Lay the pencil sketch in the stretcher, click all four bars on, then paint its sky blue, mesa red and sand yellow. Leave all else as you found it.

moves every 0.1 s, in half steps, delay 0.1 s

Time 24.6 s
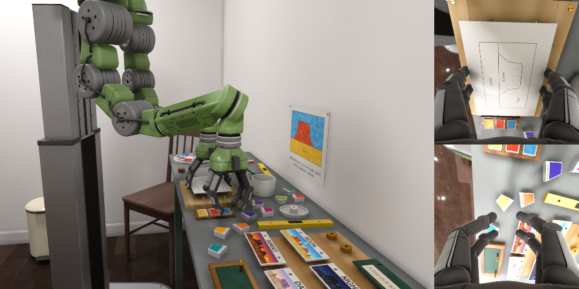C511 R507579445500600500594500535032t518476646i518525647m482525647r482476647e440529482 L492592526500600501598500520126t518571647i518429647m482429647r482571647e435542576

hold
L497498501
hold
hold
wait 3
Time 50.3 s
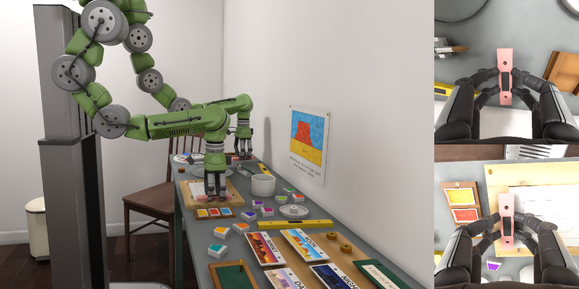C511 R498595502500600500481500598018t518484645i518518646m482518646r482484646e421533493 L530592633500600500469500595016t519513645i518481645m482482646r482515645e457534606

R499472497t500499500m500501500r500499500 L464430431500504500500
R505450493t500498500i500501499m500501499r500499499 L457452416499504502500
R527434478t500493500i500505499m500505499r500492499 L452474405499504502500t499459469i500557447m500557446r500447452
R553436462500502500500t500486501i500513500m500512500r500486500 L452492401499504502500
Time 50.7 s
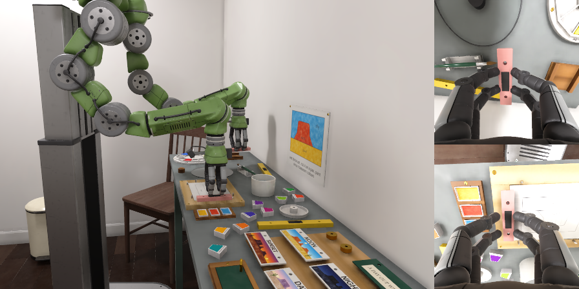C511 R499588501500600500481500598022t518481645i518519646m482520646r482482646e422532493 L523579618501600500471500596016t519513645i518481645m482482646r482515645e450534601

R574456451500504500500i500512501m500512501r500486501 L450500400499504502500
R586482442499506502500t500492501i500509501 L452502401499504502500
R591494438 L450502400
R591498438500504500500 L450500400497504501500
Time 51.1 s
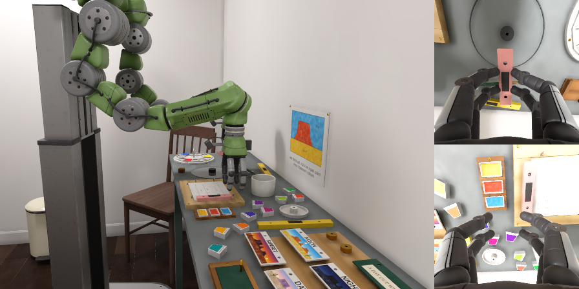C511 R515580491499600500484500599047t518468646i518532646m482532646r482468647e436528493 L513579598501600501473499596016t518513645i518481645m482482646r482515645e439536594

R589498439499504497500t500499500m500501500 L448500399497504501500
R589498439499504497500 L448500399497504501500e464504487
R589498439499504497500e590468471 L448500399e470502489
R591500440499504497500 L449502402499504502500e476498491
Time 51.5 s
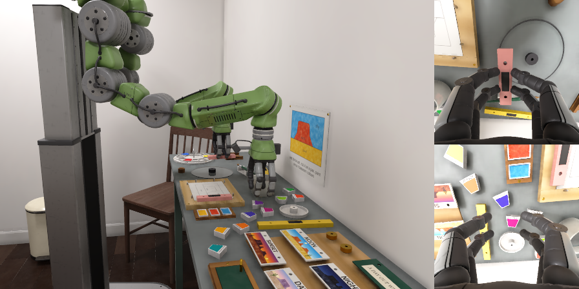C511 R534580478499600500486500599049t518467646i518532646m482533646r482467647e456524489 L503579578501600501476500597016t518513645i518481645m482482646r482515645e430537590

R590504442499504497500 L451504403
R580514446499504497500 L449512406497504501500
R560524460500504496500 L456524417497504501500
R534532477 L463538433497504501500
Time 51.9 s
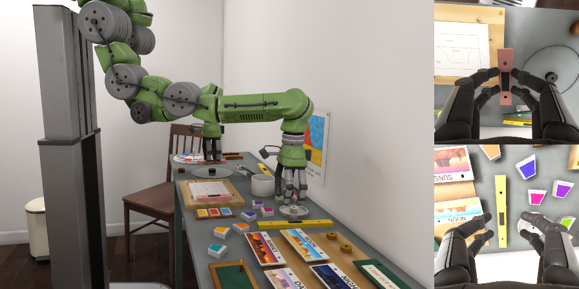C511 R552582466499600500489500599049t518467646i518532646m482533646r482467647e475515482 L493580558501600501478499598016t518513645i518481645m482482646r482515645e425536589

R514524492499502497500 L471546451
L481542470
R499500504 L490526488
Lt501459470m500557445r500447453
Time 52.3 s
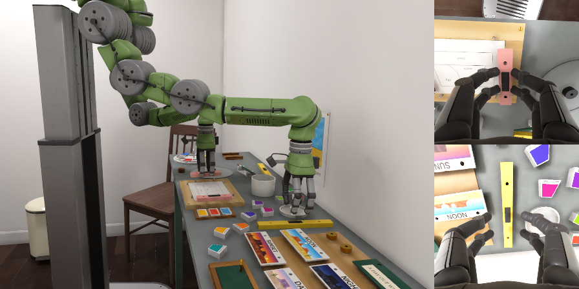C511 R555586464500600500490500600049t518467646i518532646m482533646r482467647e480513480 L489589549500600501480499598016t518513645i518481645m482482646r482515645e423538588

hold
hold
hold
hold
hold
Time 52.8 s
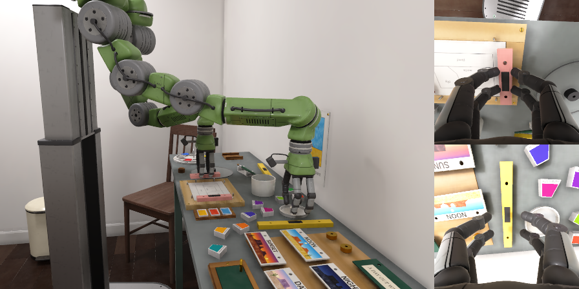C511 R555586464500600500490500600049t518467646i518532646m482533646r482467647e480514480 L488589549500600500480500598016t519513645i518481645m482483645r482515645e423539588

R497496503
hold
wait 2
R497518501t500504500i500495500m500495500r500505500 L499500504500506500500
R497536501 L499502508500510500500
